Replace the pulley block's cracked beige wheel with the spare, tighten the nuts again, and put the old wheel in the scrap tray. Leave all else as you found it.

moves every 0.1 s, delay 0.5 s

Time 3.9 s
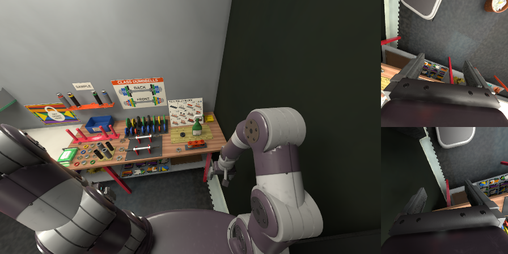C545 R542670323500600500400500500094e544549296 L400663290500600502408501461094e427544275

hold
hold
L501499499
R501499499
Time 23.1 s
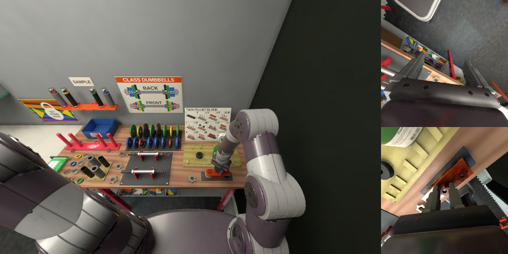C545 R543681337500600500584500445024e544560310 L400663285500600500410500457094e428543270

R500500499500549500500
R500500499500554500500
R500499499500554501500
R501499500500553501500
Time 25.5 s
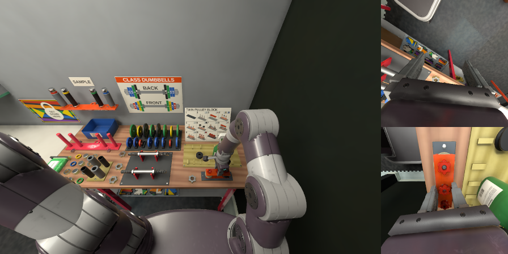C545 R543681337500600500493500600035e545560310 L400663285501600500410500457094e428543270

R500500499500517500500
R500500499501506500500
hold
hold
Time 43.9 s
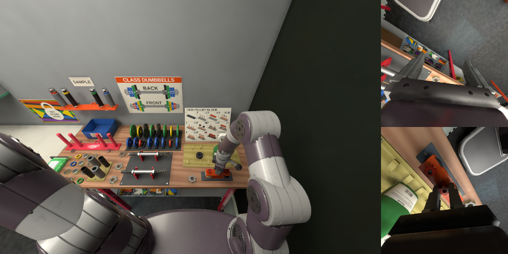C545 R543680338500600500468500405024e545560308 L400663285500600500410500457094e429543270

R500499499500448500500
R500499499501449500500
R501499499501453500500
R501497499500471500500
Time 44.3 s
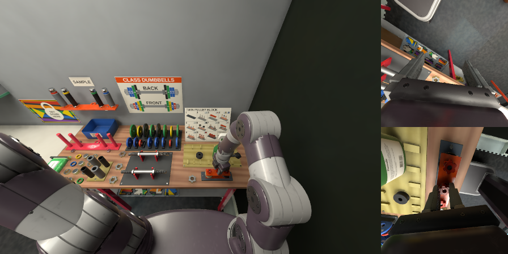C545 R543680338500600500545500411024e545560308 L400663285500600500410500457094e429543270

R500496500500490500500
R500497500
hold
R501499499
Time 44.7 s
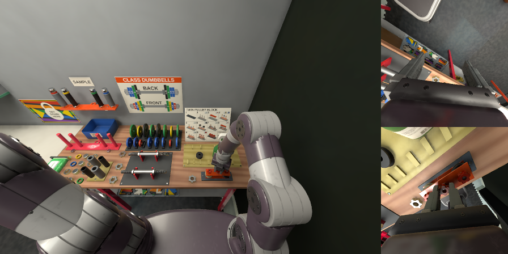C545 R543680337500600500595500468024e545560308 L400663285500600500410500457094e429543270

hold
R500498499500501500500
R497492500500506500500
R493487500500511500500
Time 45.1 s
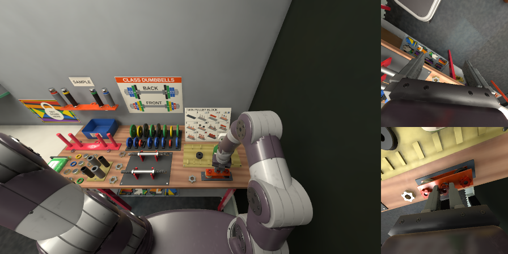C545 R543679338500600500599500485024e545560307 L400663285501600500410500457094e429543270

R480490500500515500500
R466496501500518500500
R455500502500519501500
R448503502500519501500
R445507502500519501500
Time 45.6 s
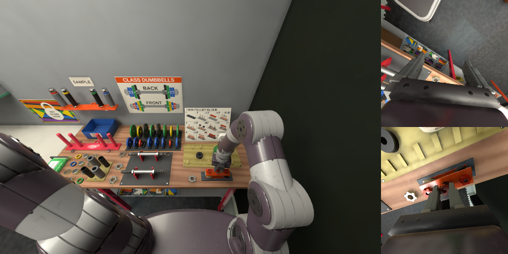C545 R542677338500600500598500479024e544559306 L400663285500600500410500457094e429543270

R445510502500519501500
R446513502500519502500
R448516501500519502500
R452522501500519501500
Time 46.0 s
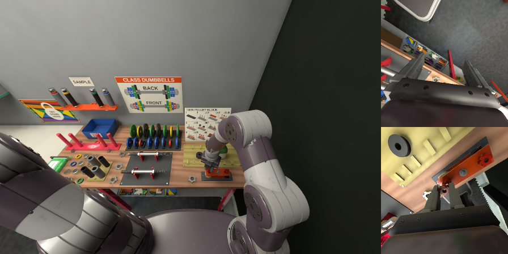C545 R526675339501600500588500453024e536558305 L400663285500600500410500457094e429543270

R458528501500519501500
R473530501500519502500
R487529500501518502500
R496521499501513501500
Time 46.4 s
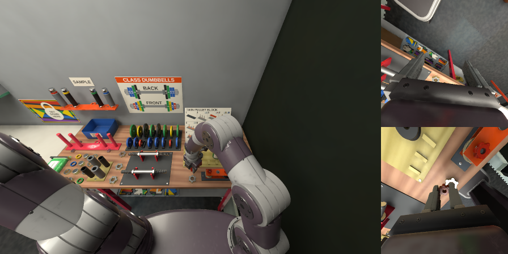C545 R502680340501600500571499430024e522564307 L400663285500600500410500457094e429543270

R499512499500507500500
R501505499500503500500
hold
hold
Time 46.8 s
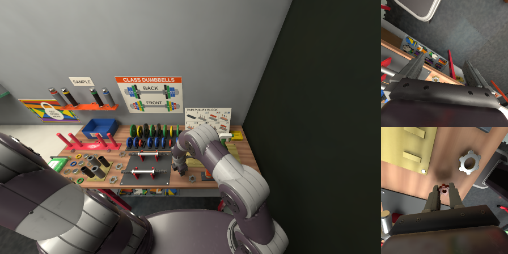C545 R487692341500600500548499412024e510576310 L400663285501600500410500457094e429543270

R501502499500500500513
hold
R501501500
hold
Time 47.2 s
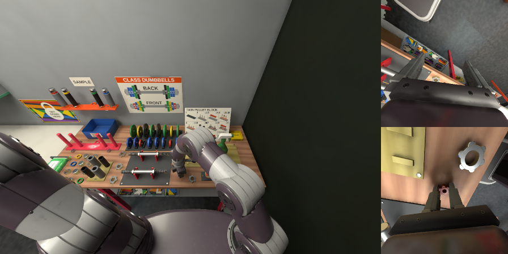C545 R486697341500600500539500408024e507581312 L400663285500600500410500457094e429543270

R501498499
R501492499
R502484500500503500500
R509473500500510500500
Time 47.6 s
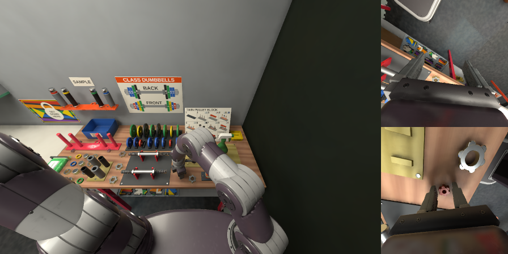C545 R486697341500600500539500408037e507581311 L400663285501600500410500457094e429543270

R518466499500516500500
R531470498500518500500
R542478497499519500500
R548482498499520500500
R549485498500519500500
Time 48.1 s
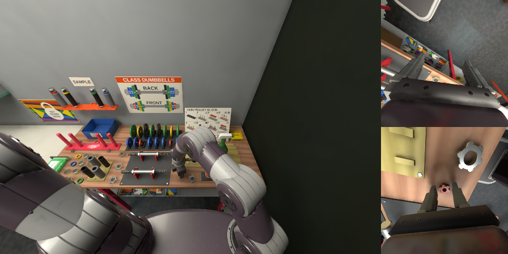C545 R486694341500600500537500407037e508579311 L400663285501600500410500457094e429543270

R550487498500519499500
R552490497499519499500
R552493497500519499500
R552496497500520499500
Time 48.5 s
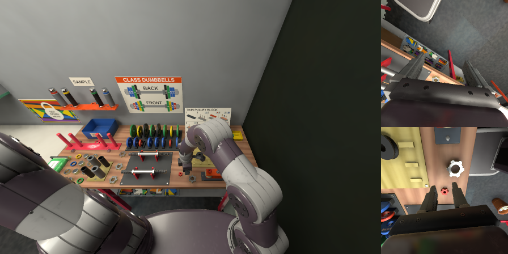C545 R499682340500600500512500401037e518567307 L400663285501600500410501457094e429543270

R552497497500519499500
R552498497500519499500
R547498498500519499500
R540500498500519499500
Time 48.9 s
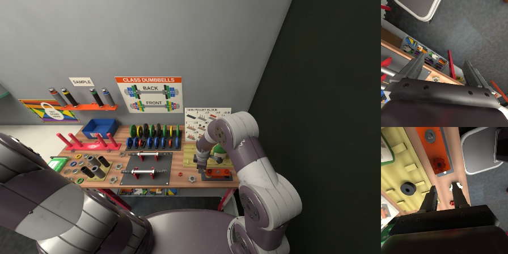C545 R520676339499600500483500402037e532560306 L400663285501600500410501457094e429543270

R529507498500518499500
R518515498499516499500
R509516499500510499500
R503513500500507499500
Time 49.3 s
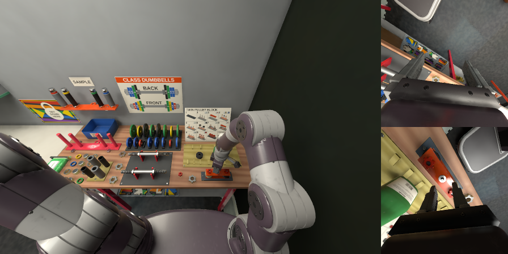C545 R542675338499600500455500411037e545557305 L400663285501600500410501457094e429543270

R501507500500523500500
R500501499500543500500
R500499499500552500500
R501499499500554500500
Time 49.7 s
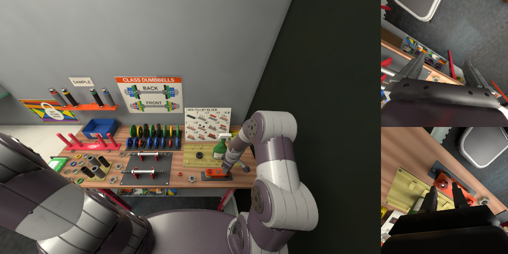C545 R555678338499600500432499426037e552559307 L400663285501600500410501457094e428543270

R501499499500554500500
R500499500500554500500
R500500500501553500500
R500500499501554500500
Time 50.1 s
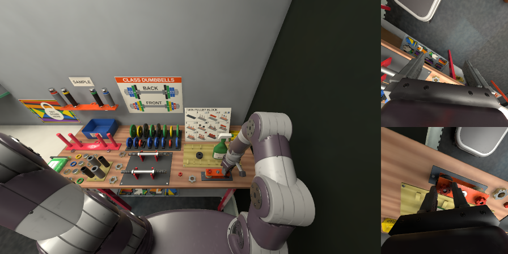C545 R555682337500600500410500456037e552562309 L400663285500600500410500457094e429543270

R500499499500554501500
R501499499500554501500
R501500499500554500500
R500500500500554500500
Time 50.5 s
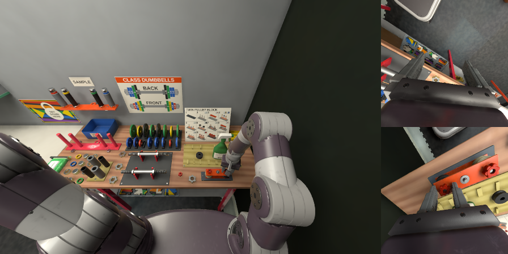C545 R555681337500600499407500537037e552562309 L400663285500600500410500457094e429543270

R500499500500554500500
R500499499500554500500
R501499499501554500500
R501499499501552500500
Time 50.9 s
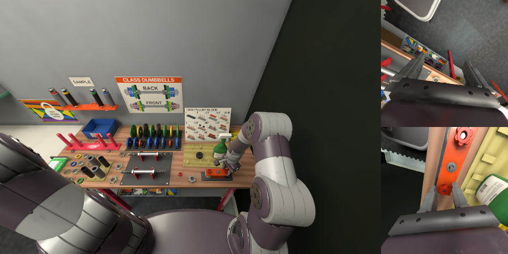C545 R555682337500600500464500593037e553562309 L400663285500600500410500457094e429543270

R500500499500538501500
R500500500500522501500
R500500500500510500500
hold
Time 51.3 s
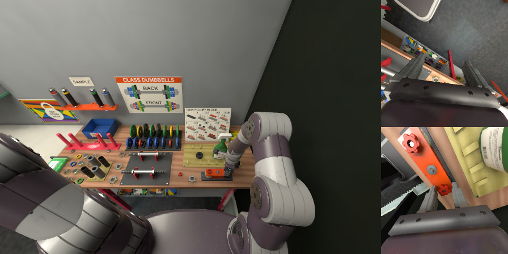C545 R555682337500600499545500589037e552562309 L400663285500600500410500457094e429543270

R501499499
R501499499
hold
hold
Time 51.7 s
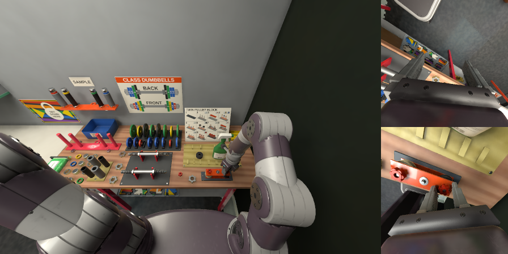C545 R555682338499600500587501550037e553562309 L400663285500600500410500457094e429543270

R500499499500500500463
hold
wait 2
R501500500500494500500
R501500500500482500500
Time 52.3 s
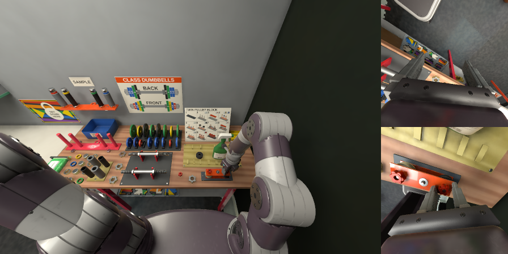C545 R555682337500600500588500548037e553562309 L400663285500600500410500457094e429543270

R500500499500468500500
R500500499500456500500
R501500499500448500500
R501500499500446500500
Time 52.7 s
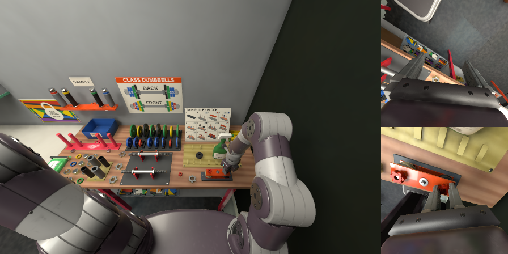C545 R555682337500600500588500547024e552562309 L400663285500600500410500457094e429543270

R500500499500446500500
R500500499500446500500
R501500499500445500500
R501500499500446500500e500499504 Le501500500
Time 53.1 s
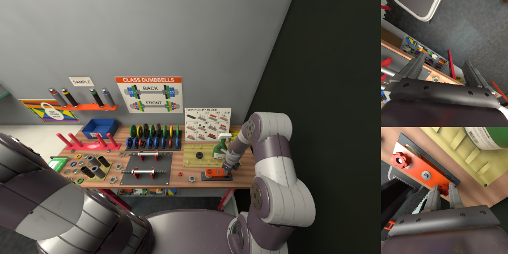C545 R555681338500600500558500582024e552562309 L400663285500600500410500457094e428543270

R500500499500445499500
R500500500500445499500
R501500500500446500500
R501500499500445500500
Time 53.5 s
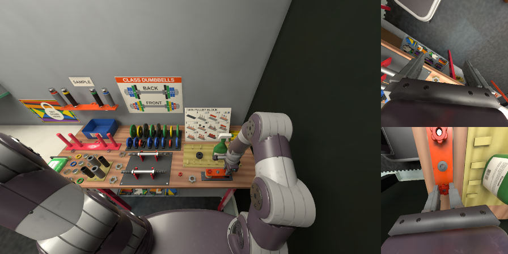C545 R555681337500600500478500598024e552562308 L400663285500600500410500457094e429543270

R501500499500446500500
R500500499500445499500
R500500500500446499500
R501500500500445500500
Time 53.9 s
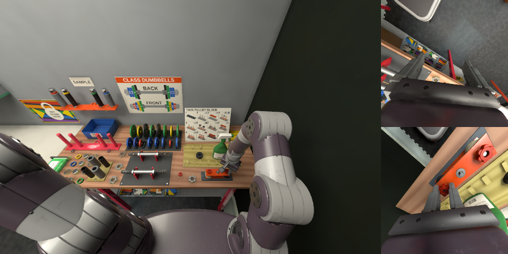C545 R555682337500600500413500549024e552561309 L400663285500600500410500457094e429543270

R501500499500446500500
R501500499500446500500
R500500499500445500500
R500500499500445500500
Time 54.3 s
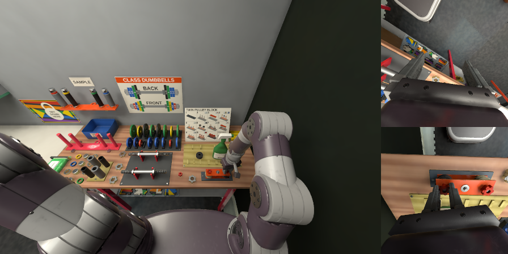C545 R555682337500600500405500469024e553561309 L400663285500600500410500457094e429543270

R501500499501445500500
R501500499501446500500
R500500500500446499500
R500500500500445499500
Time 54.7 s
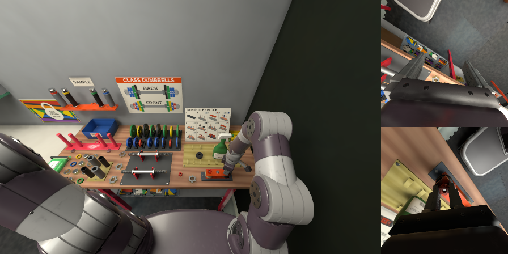C545 R555681337500600500460500408024e553561309 L400663285501600500410500457094e429543270

R501500500500459500500
R501500499500481501500
R501500499500495500500
hold
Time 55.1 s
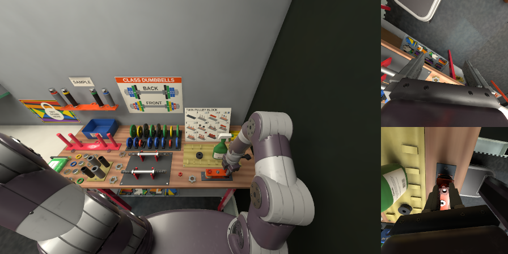C545 R556681337499600500541500409024e553561309 L400663285501600500410500457094e429543270

hold
hold
R500500500500511500511
R500500500500524500500
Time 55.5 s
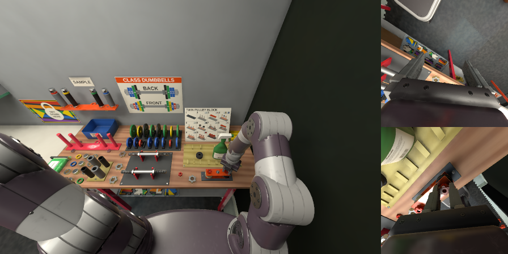C545 R555681337500600500585500447024e553561309 L400663285500600500410500457094e429543270

R501500499500538500500
R501499499500549500500
R500499500501553500500
R500499500501554500500
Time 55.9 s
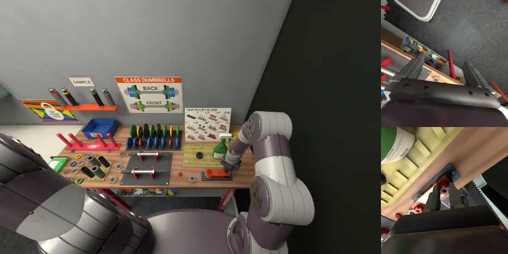C545 R556681337500600500585500448024e553561309 L400663285501600500410500457094e429543270

R500499499500554501500
R501500499500555501500
R501500500500554500500
R500499500500554500500
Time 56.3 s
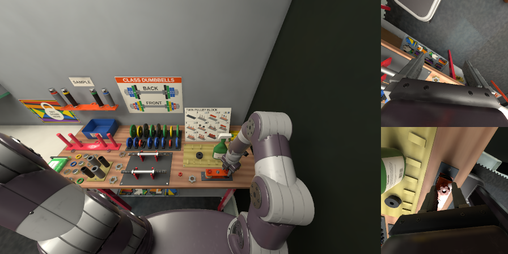C545 R556682337500600500546500411035e552561309 L400663285500600500410500457094e429543270

R500499499500555501500
R500500499500554501500
R500500499500554500500
R501499499500554500500
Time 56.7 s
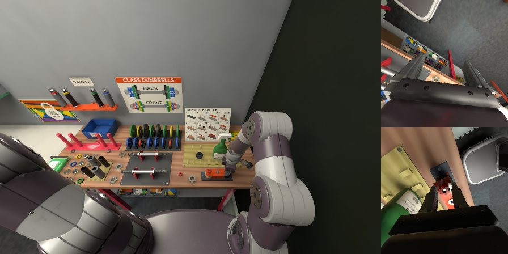C545 R555681337500600500465500406035e553561309 L400663285500600500410500457094e429543270

R501499500500554501500
R500500500500553501500
R500500499500554500500
R500499499500554500500
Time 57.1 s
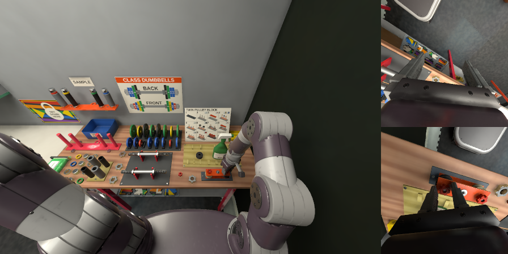C545 R555682337500600500407500463035e553561309 L400663285500600500410500457094e429543270

R500499499500554501500
R501499500500553501500
R501499500500554500500
R500500499500554500500
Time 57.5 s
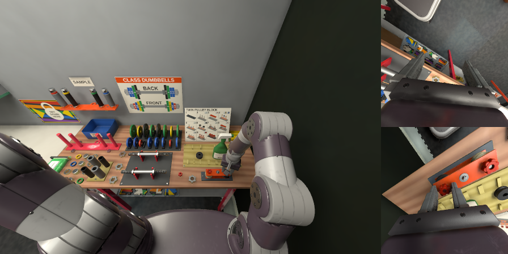C545 R555682338500600500410500543035e553562309 L400663285500600500410500457094e429543270

R500500499500554500500
R500499499500554500500
R500499499500554500500
R501499499501551500500
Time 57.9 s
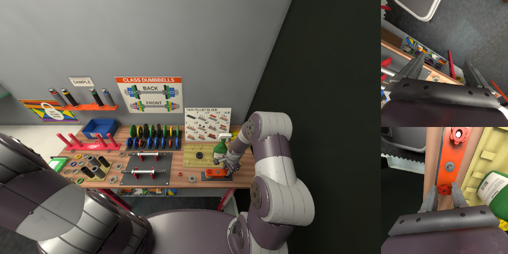C545 R555681338500600500471500596035e553561309 L400663285500600500410500457094e429543270

R501500500501535500500
R500500500500518500500
hold
R500499499500501500500
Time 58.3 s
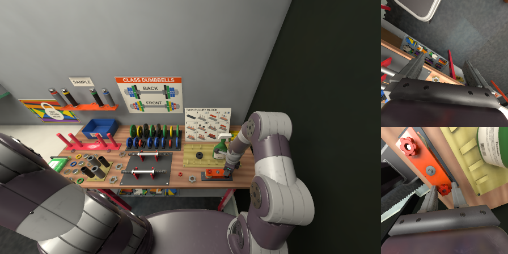C545 R555681337500600500551500586035e552561309 L400663285500600500410500457094e429543270

hold
hold
R501499500500500500465
hold
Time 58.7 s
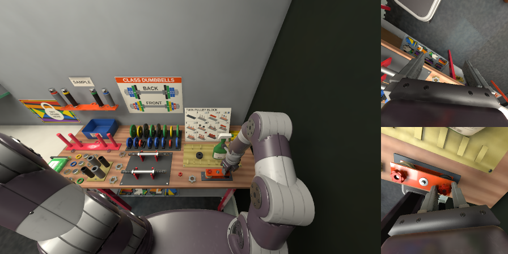C545 R555682338500600500588500547035e552562309 L400663285500600500410500457094e429543270

hold
hold
R501500499500498500500
R501500499500488500500
R501500499500476500500
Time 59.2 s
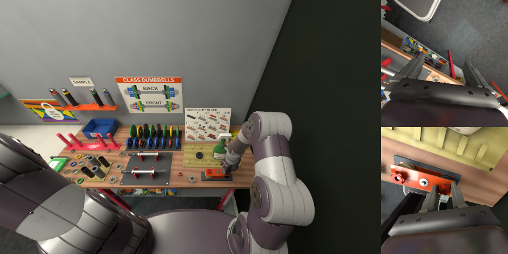C545 R555681337500600500589500546025e552561309 L400663285500600500410500457094e429543270

R500500499500462500500
R500500499500451500500
R501500499500446500500
R501500499500445500500
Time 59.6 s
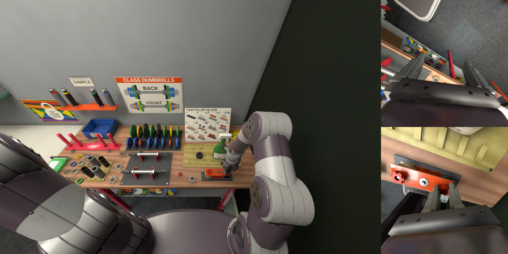C545 R555681338500600500587500549024e553561309 L400663285500600500410500457094e429543270

R501500500500446500500
R500500500500446499500
R500500499501446499500
R501500499501446500500
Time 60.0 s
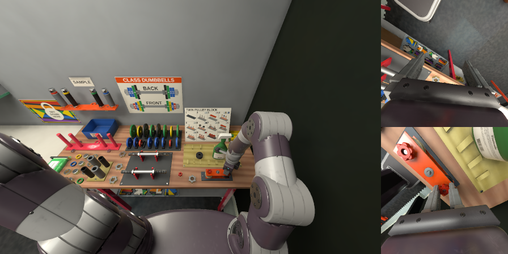C545 R555681337500600500541500591024e552561309 L400663285500600500410500457094e429543270

R501500500500445500500
R501500500500445500500
R500500500500446500500
R500500500500446499500
